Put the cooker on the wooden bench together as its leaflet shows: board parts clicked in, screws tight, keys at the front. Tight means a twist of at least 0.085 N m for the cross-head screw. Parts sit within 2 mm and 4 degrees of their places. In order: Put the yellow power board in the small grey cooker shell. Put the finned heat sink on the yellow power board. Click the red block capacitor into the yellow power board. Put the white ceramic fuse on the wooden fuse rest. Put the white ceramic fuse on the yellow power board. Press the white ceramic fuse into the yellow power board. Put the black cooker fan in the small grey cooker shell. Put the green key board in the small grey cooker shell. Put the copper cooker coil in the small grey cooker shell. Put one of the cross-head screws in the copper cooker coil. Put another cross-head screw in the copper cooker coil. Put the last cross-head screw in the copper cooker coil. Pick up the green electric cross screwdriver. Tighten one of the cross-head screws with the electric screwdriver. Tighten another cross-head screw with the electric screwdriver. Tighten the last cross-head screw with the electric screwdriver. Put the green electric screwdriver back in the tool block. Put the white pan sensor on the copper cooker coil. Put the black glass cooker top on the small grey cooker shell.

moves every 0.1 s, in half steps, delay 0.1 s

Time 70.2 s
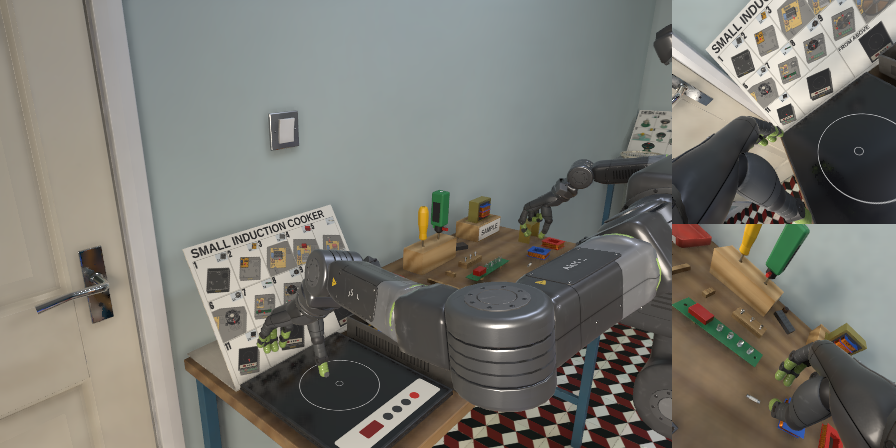C518 R652626608500600500424500565024t515527624i523567625m507566625r490541566l479539559e734563549 L486620440500600500570500429096t515512623i521394624m504394625r487393622l472396602e541560355

hold
hold
Ri500501500
Rt499493502i499509502m499494496
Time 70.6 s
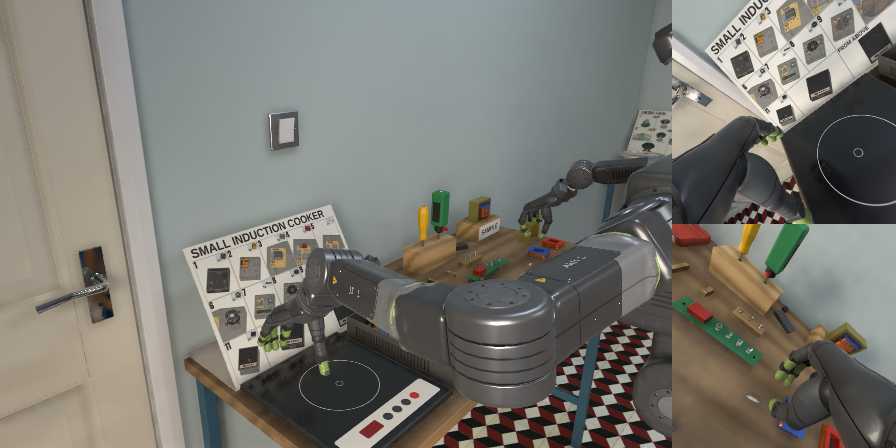C518 R652626608500600500424500565024t515527624i523567625m507566625r490541566l479539559e734563549 L486620440500600500570500429096t515512623i521394624m504394625r487393622l472396602e541560355

Rt499480502i497523502m498482481
Rt500469500i496529500m499477462
Rt500469497i495529496m501486459
Rt500479497i494518496m501495473
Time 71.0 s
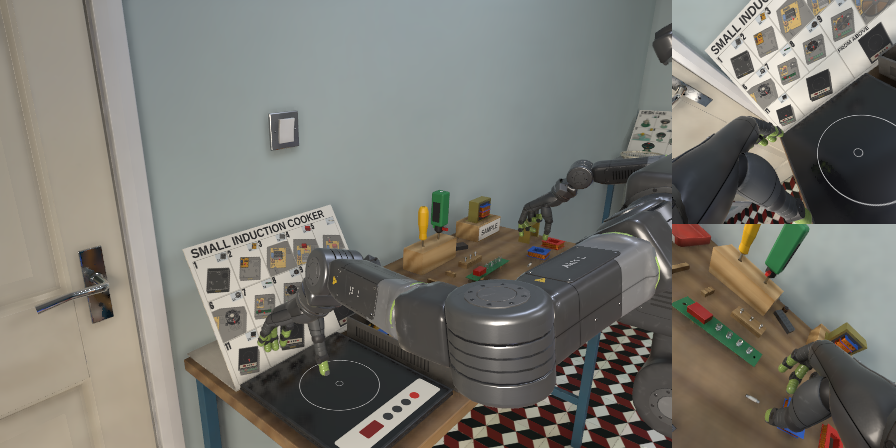C518 R652627608500600500424500565044t514509626i521588628m505548605r490541566l479539559e734563549 L486620440500600500570500429096t515512623i521394624m504394625r487393622l472396602e541560355

Rm501499489
Rt501496499m500500495
Rm500501496
R500504500t501504501i500490502m500501497
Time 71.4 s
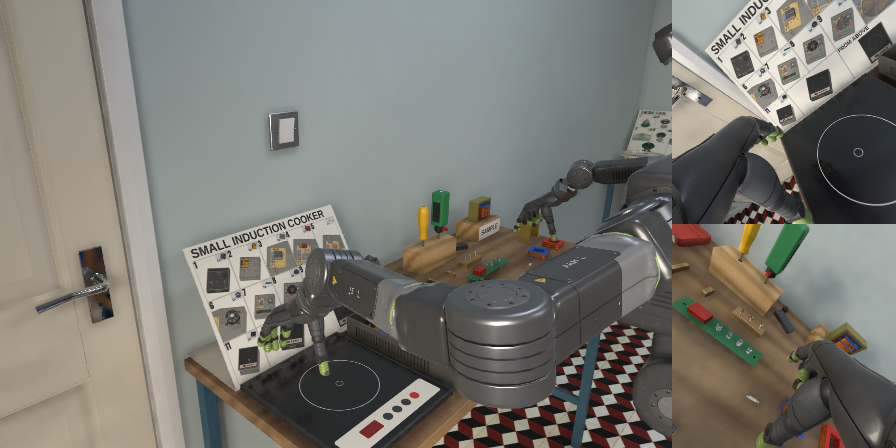C518 R652627608500600500424500565071t515488623i515606624m506543576r490541566l479539559e734563549 L486620440500600500570500429096t515512623i521394624m504394625r487393622l472396602e541560355

R499520501t500509502
R499538501t500513501i500488501
R497552503t500512499i500488493
R499556501t500511495i500489490
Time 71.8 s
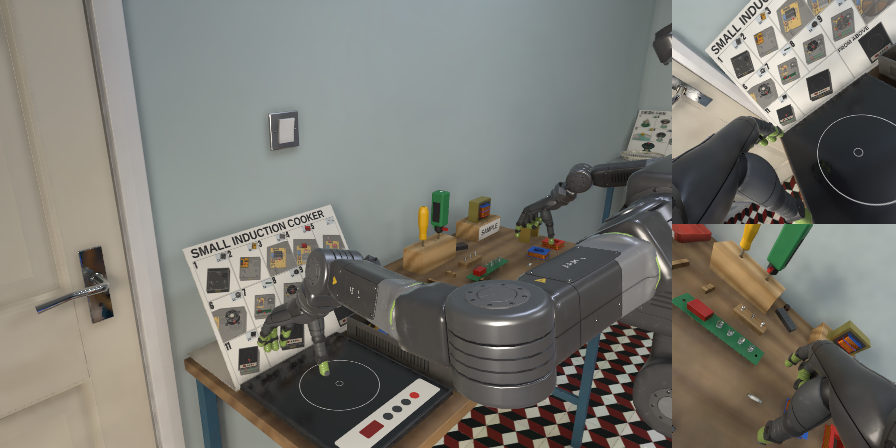C518 R652630608500600500424500565058t515496625i515595626m506544574r490541566l479539559e733564550 L486620440500600500570500429096t515512623i521394624m504394625r487393622l472396602e541560355

R499550501500498500500t500510489i501489484
R499536501t500512484i501489488
R499518501t500510487i501489493
Rt501512492i501490498
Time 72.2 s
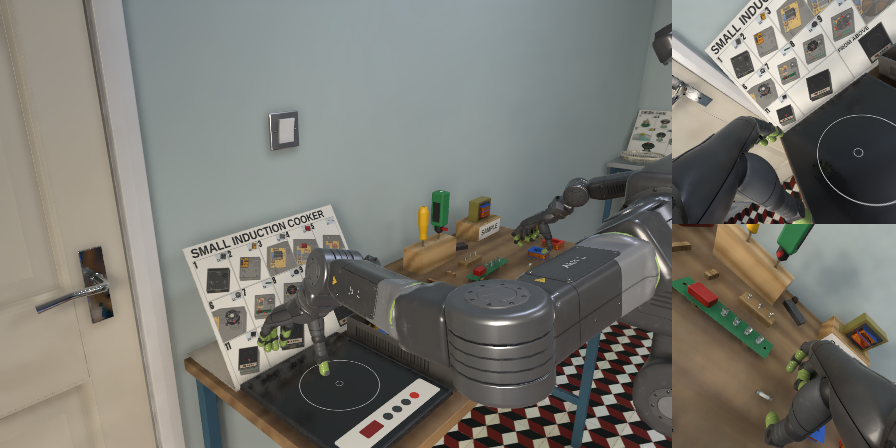C518 R651641609500600500424500565034t516512614i516578610m506544574r490541566l479539559e731567551 L486620440500600500570500429096t515512623i521394624m504394625r487393622l472396602e541560355

Rt501510497i501490499
Rt502511499i501495500
Rt501508500i501495500
Ri500496500
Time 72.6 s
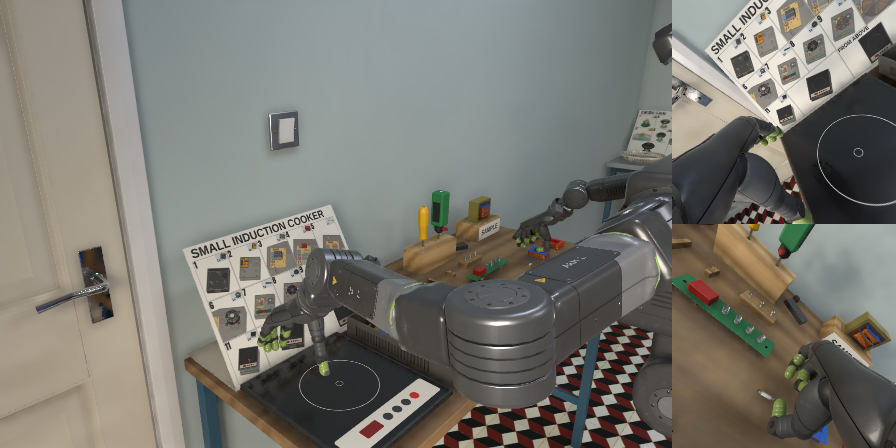C518 R651641609500600500424500564013t517526607i517567608m506544574r490541566l479539559e730568551 L486620440500600500570500429096t515512623i521394624m504394625r487393622l472396602e541560355

R497498500t499500500i500499500
Rt500500498i501494498m500500499r500500498l500500499
Rt500499500i500499500m499500500r500499500l500500501
Rt500501499i500498499m500500501l500500501
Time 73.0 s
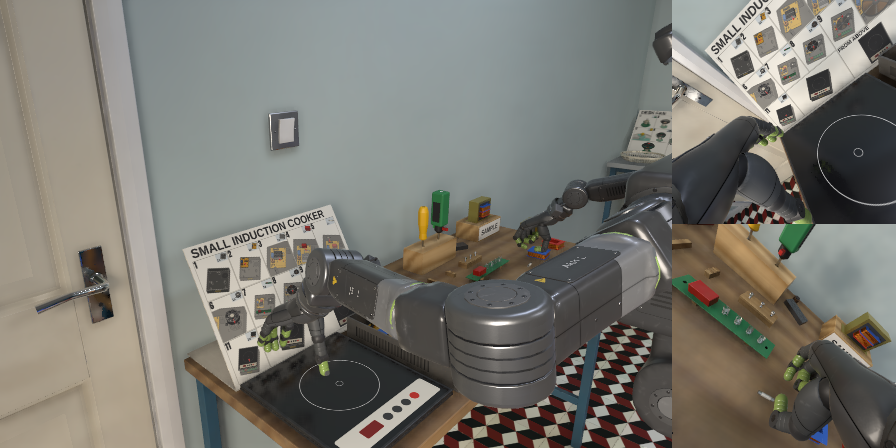C518 R651641609500600500424500564009t517529606i518564608m506544574r490541566l479539559e730568551 L486620440500600500570500429096t515512623i521394624m504394625r487393622l472396602e541560355

Rt501507498i501494498m500500498r500500498l500500499
R500500500t500501500i500500501m501500500r500501500l500499500
R501512499t500501501i500502501r500500501l500499500
R503528500500498500500m500500502r500500501l500500501
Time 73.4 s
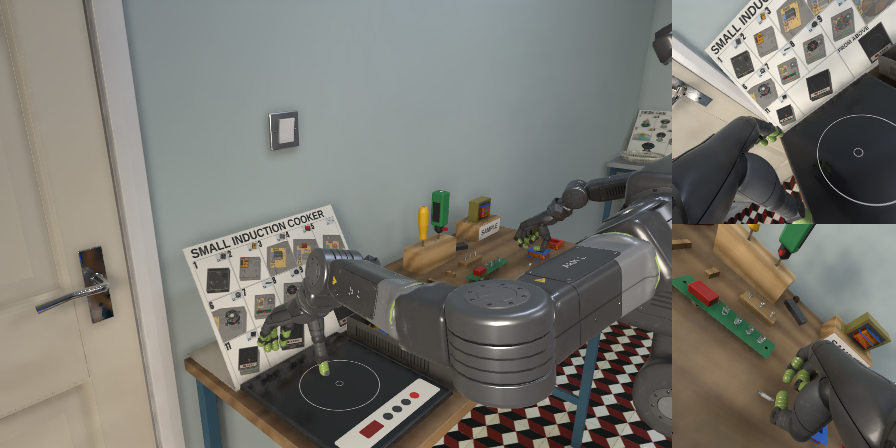C518 R651641609500600500424500564003t518533605i519559606m506543573r490540565l479539559e730568551 L486620440500600500570500429096t515512623i521394624m504394625r487393622l472396602e541560355

R503540500500496500500
R503546500
R503540500500498500500
R500532500
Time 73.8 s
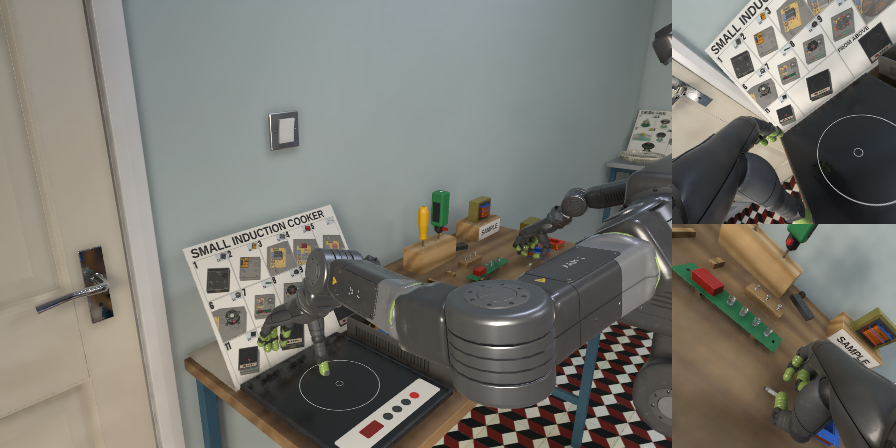C518 R651650608500600500422500563006t517532606i518563608m506543575r490540566l478539560e728571552 L486620440500600500570500429096t515512623i521394624m504394625r487393622l472396602e541560355

R501518501
R500508500
hold
hold
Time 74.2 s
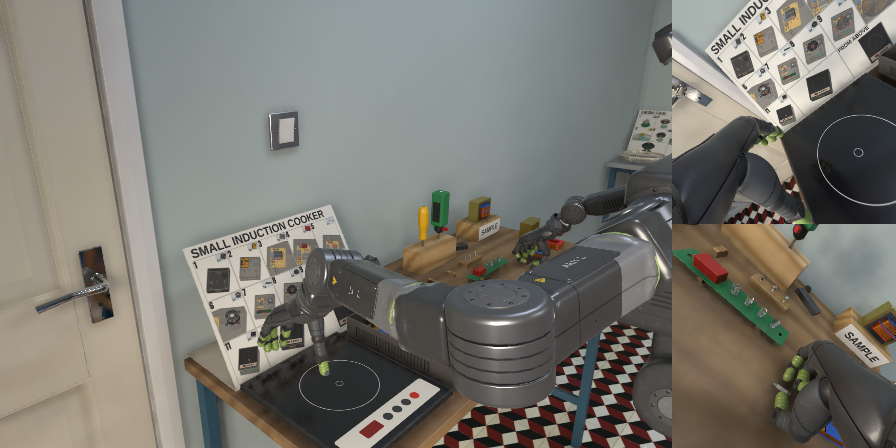C518 R652653609500600500422500563006t517532606i518563608m506543575r490540566l478539560e727572552 L486620440500600500570500429096t515512623i521394624m504394625r487393622l472396602e541560355

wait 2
R500500500
R500502500
hold
R500502500
R500502500t500502500i500498500
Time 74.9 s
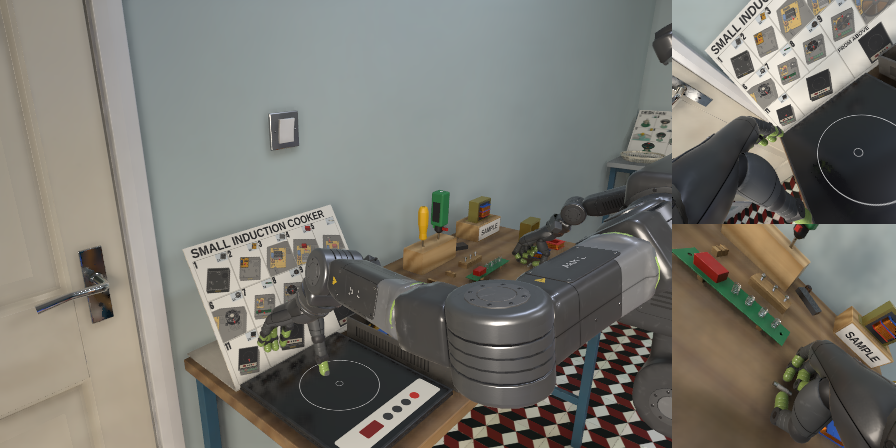C518 R651654609500600500422500563006t517532606i518563608m506543575r490540566l478539560e727572552 L486620440500600500570500429096t515512623i521394624m504394625r487393622l472396602e541560355

Rt500505500i500495500
hold
Ri500495500
Ri501495500
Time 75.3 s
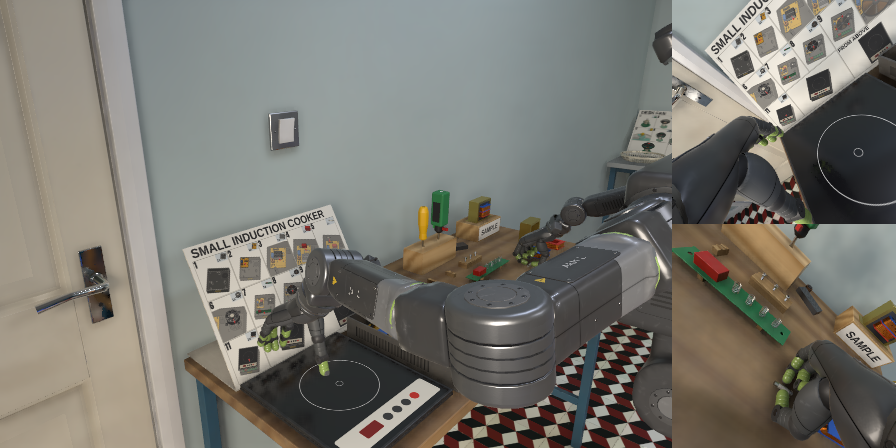C518 R651654609500600500422500563001t517536606i518559608m506543575r490540566l478539560e727572552 L486620440500600500570500429096t515512623i521394624m504394625r487393622l472396602e541560355

Rt500501500i501495500
Rt500501500i501495500
Rt500502500i500496500
Rt500499499i500499499m500500499
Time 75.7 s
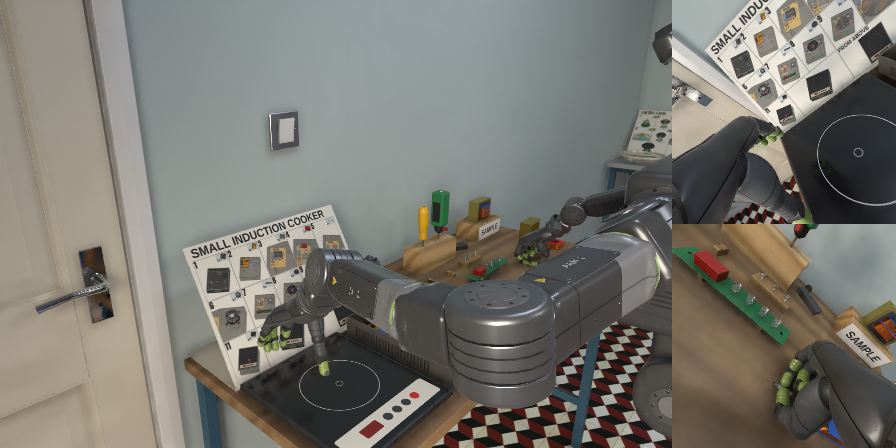C518 R651654609500600500422500563000t517537607i519553608m506543575r490540566l478539560e727572552 L486620440500600500570500429096t515512623i521394624m504394625r487393622l472396602e541560355

R501502499t500502498i500498498m500500497r500500498l501500498
Ri501497497r500500497
Rt501504498i501496498m500500497l501500497
Rm500500497r500500497l501500497
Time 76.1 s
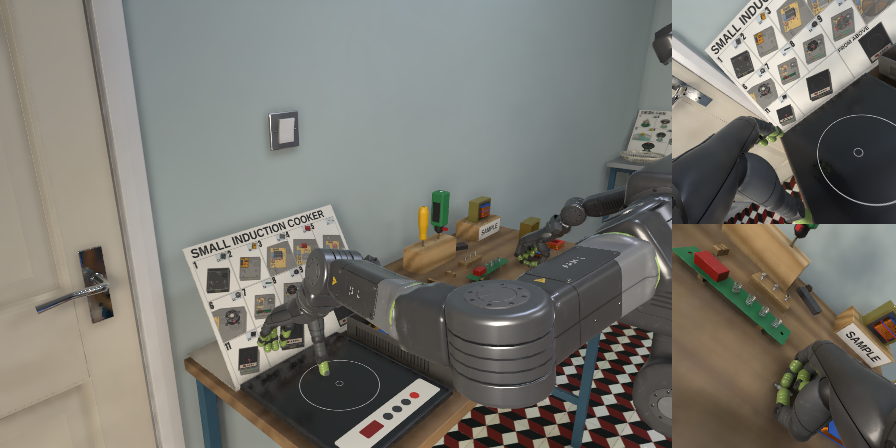C518 R651654608500600500422500563000t517537606i519553607m506543572r490540564l479539558e727572552 L486620440500600500570500429096t515512623i521394624m504394625r487393622l472396602e541560355

R500502500m500500497r500500497
Rm500500497r500500497l500500498
Rm500500497r500500497l500500498
hold
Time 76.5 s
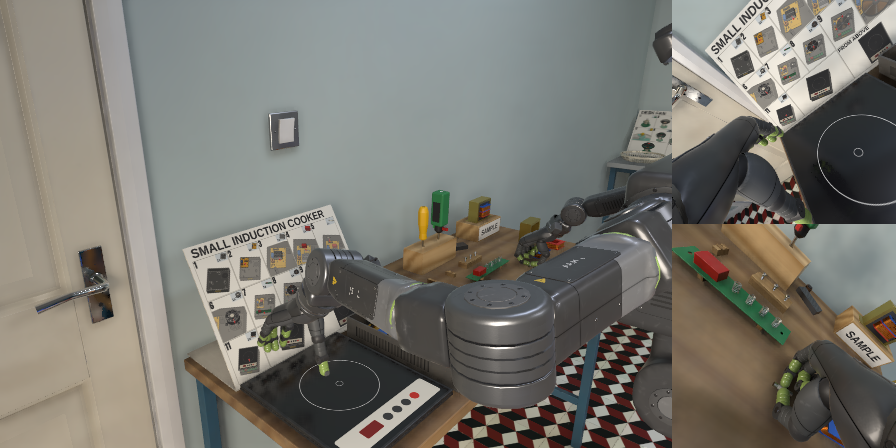C518 R652654609500600500422500563000t518537606i520553607m506544568r490540560l479539555e727572552 L486620440500600500570500429096t515512623i521394624m504394625r487393622l472396602e541560355

Rm500500497r500501498l500501498
hold
hold
R500478500m500501499r499501499l500501499
R497452500
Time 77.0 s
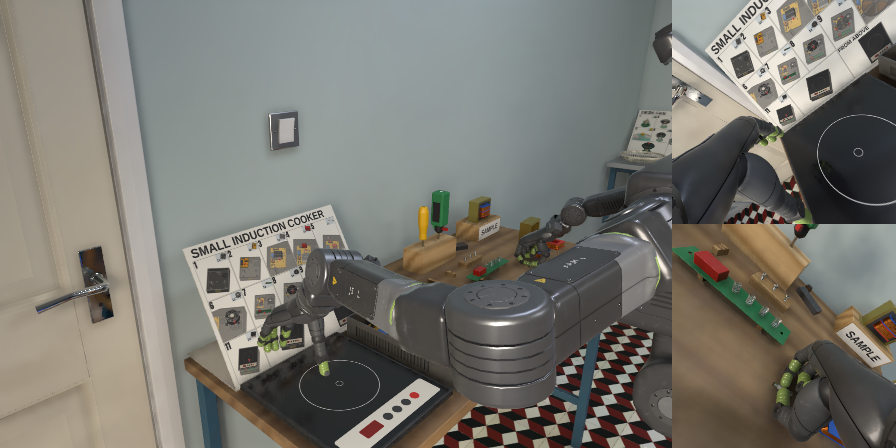C518 R652653608500600500422500563000t518537606i520553608m507544565r490541558l479540553e728572552 L486620440500600500570500429096t515512623i521394624m504394625r487393622l472396602e541560355

R484424499
R470418494
R439438486500502500500
R413468478500504500500
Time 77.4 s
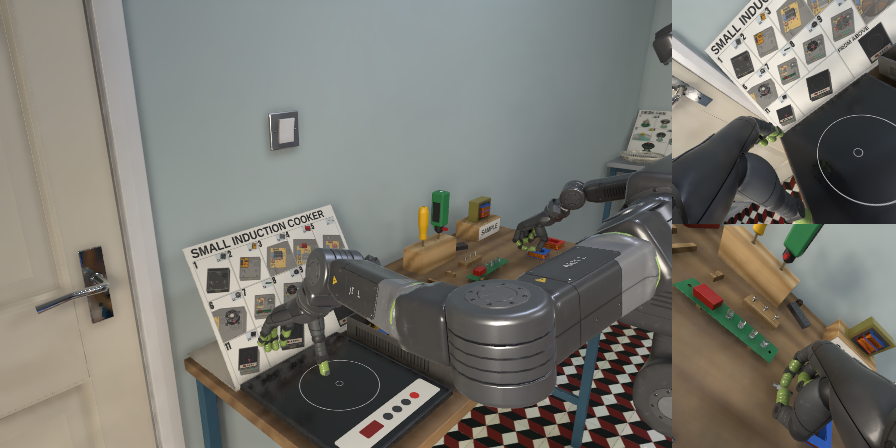C518 R645639607500600500423500563000t518537606i520553608m507545564r490542557l478541552e728569552 L486620440500600500570500429096t515512623i521394624m504394625r487393622l472396602e541560355

R396490475
R395496477500504500500
R396500475500504500500
R395498474500504500500e423524526
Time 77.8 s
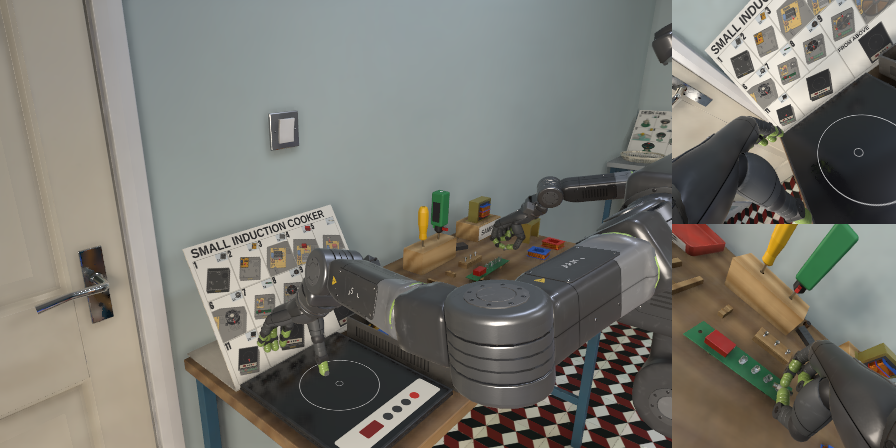C518 R624638602500600500424500565000t518537606i520553608m507545564r490542557l478541552e715575558 L486620440500600500570500429096t515512623i521394624m504394625r487393622l472396602e541560355

R395498474500504500500
R395498474500504500500
R398500474500504500500
R399502475500504500500
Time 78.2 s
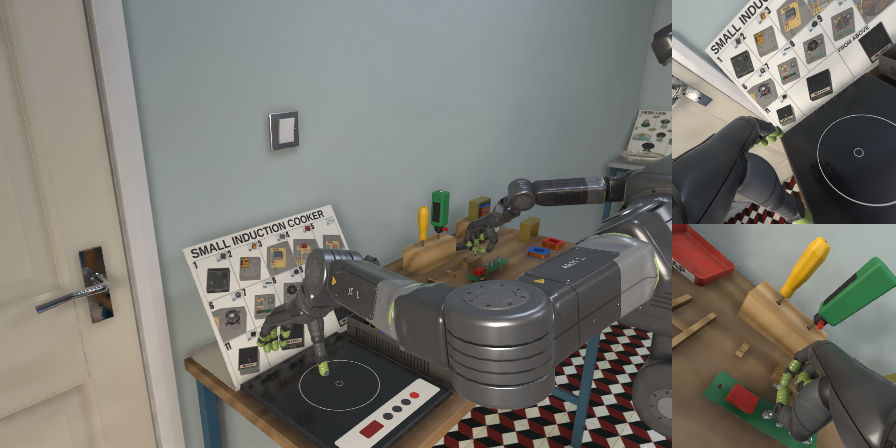C518 R605638596500600499426501567000t518537606i520553608m507545564r490542557l478541552e702579561 L486620440500600500570500429096t515512623i521394624m504394625r487393622l472396602e541560355

R409516476
R426532482501502501500
R459548488501502501500
R487550496e480518492
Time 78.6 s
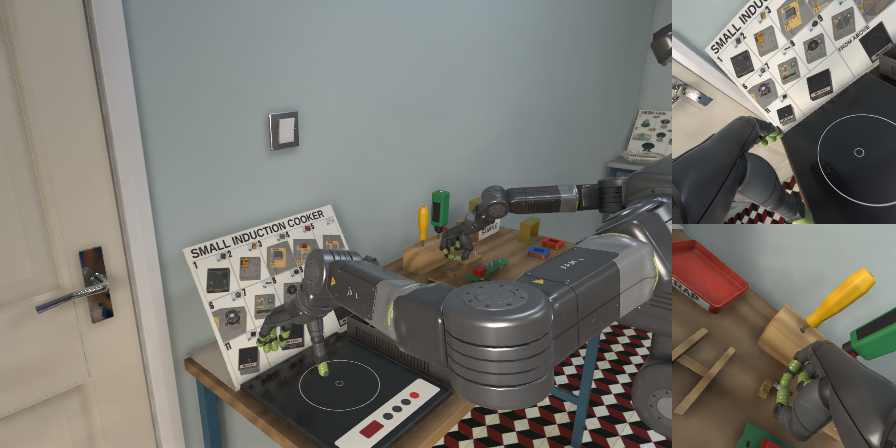C518 R587644592500600500427501569000t518537606i520553608m507545564r490542557l478541552e682586560 L486620440500600500570500429096t515512623i521394624m504394625r487393622l472396602e541560355

R503534500
hold
hold
hold
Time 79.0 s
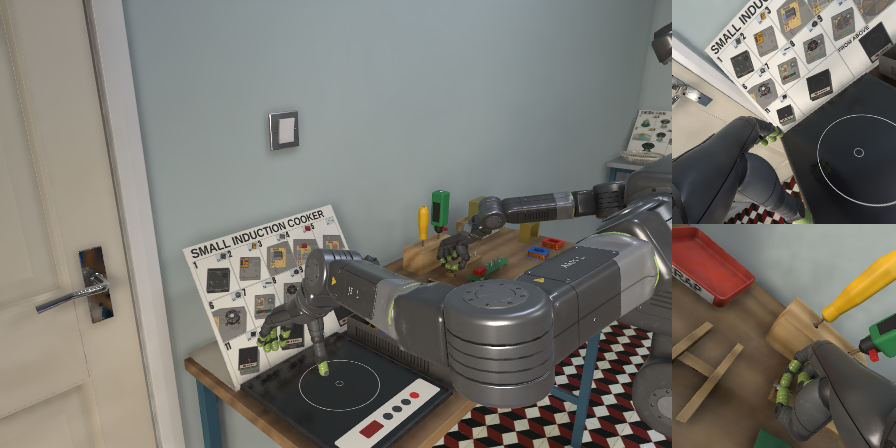C518 R587648592500600500428500569000t518537606i520553608m507545564r490542557l478541552e681587560 L486620440500600500570500429096t515512623i521394624m504394625r487393622l472396602e541560355

R503498500
hold
hold
R506498500
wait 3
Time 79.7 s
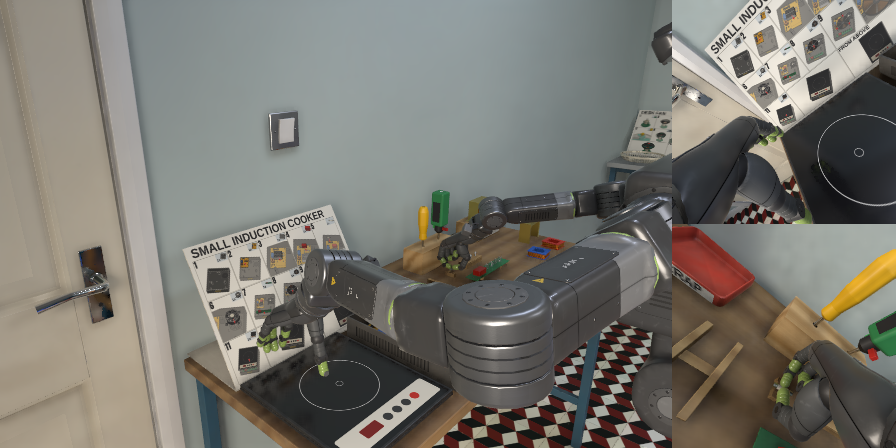C518 R587648592500600500428500569000t518537606i520553608m507545564r490542557l478541552e682587560 L486620440500600500570500429096t515512623i521394624m504394625r487393622l472396602e541560355

R501500501
R503504503500502500500
R504506504
R503508503500502500500
R503508503
